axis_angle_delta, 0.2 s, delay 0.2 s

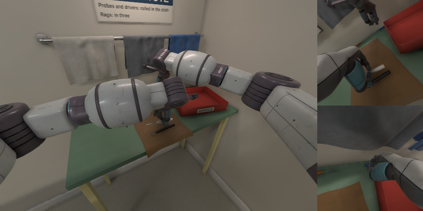R 956 -265 75, -7 5 -100, 83 -55 -9, 0, tips 44 95 117, 40 136 150, 7 50 80. L 700 -176 40, 1 -1 -100, -98 -18 -1, 0, tips 24 -43 133, 28 -69 136, 9 -55 81. Base. Head -17 33. Camera 266 -26 437, 80 -25 -54, -29 -96 0

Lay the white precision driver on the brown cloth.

right position: 0.0 0.0 0.0; thumb: 0.1 0.0 0.1; index: 0.0 -0.1 0.0; middle: 0.0 0.0 0.0
left position: -0.3 0.0 -0.7; rotation: 0.01 0.00 1.00 1.8; gripper: 0.0; thumb: 0.0 -0.4 -0.1; index: 0.1 0.4 -0.2; middle: 0.0 0.0 0.0
base: 0.0 0.0 0.0
